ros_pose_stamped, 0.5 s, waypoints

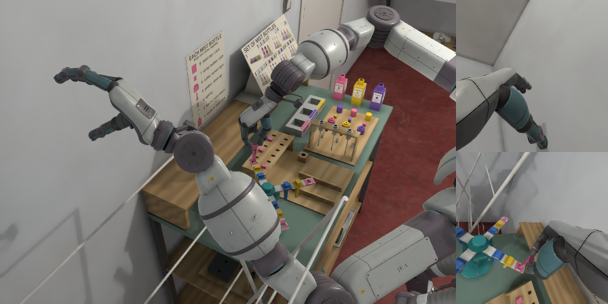R 739 154 288, -1 0 -100, 69 73 0, 6, tips 22 39 153, 24 75 154, 9 55 79. L 866 667 702, 91 37 -18, -20 0 -98, 119, tips 21 14 152, 30 -130 154, 6 -130 154. Camera 232 1080 1158, 42 -63 -65, -85 -53 -4
right_pose: {position: {x: 0.7391, y: 0.1545, z: 0.2880}, orientation: {x: -0.370, y: -0.929, z: 0.000, w: 0.004}}
right_gripper: {position: 0.0060}
right_thumb: {thumb_x: 0.0216, thumb_y: 0.0388, thumb_z: 0.1528}
right_index: {index_x: 0.0238, index_y: 0.0753, index_z: 0.1542}
right_middle: {middle_x: 0.0090, middle_y: 0.0551, middle_z: 0.0788}
left_pose: {position: {x: 0.8656, y: 0.6671, z: 0.7016}, orientation: {x: -0.623, y: 0.451, z: -0.336, w: 0.544}}
left_gripper: {position: 0.1190}
left_thumb: {thumb_x: 0.0214, thumb_y: 0.0135, thumb_z: 0.1519}
left_index: {index_x: 0.0299, index_y: -0.1296, index_z: 0.1536}
left_middle: {middle_x: 0.0058, middle_y: -0.1302, middle_z: 0.1545}

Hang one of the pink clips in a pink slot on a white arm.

right_pose: {position: {x: 0.7391, y: 0.1544, z: 0.2785}, orientation: {x: -0.370, y: -0.929, z: 0.000, w: 0.004}}
right_gripper: {position: 0.0000}
right_thumb: {thumb_x: 0.0222, thumb_y: 0.0481, thumb_z: 0.1503}
right_index: {index_x: 0.0250, index_y: 0.0667, index_z: 0.1515}
left_pose: {position: {x: 0.8658, y: 0.6668, z: 0.7017}, orientation: {x: -0.623, y: 0.451, z: -0.337, w: 0.544}}
left_index: {index_x: 0.0300, index_y: -0.1296, index_z: 0.1536}
left_middle: {middle_x: 0.0058, middle_y: -0.1301, middle_z: 0.1545}
